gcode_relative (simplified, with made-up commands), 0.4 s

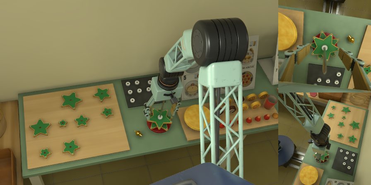R 719 -43 83, 0 0 -100, 0 100 0, 111. Base. Camera -92 374 1424, 57 -21 -80, -24 -97 8

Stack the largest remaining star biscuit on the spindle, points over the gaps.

G91 G1 X44.5 Y35.1 Z16.5
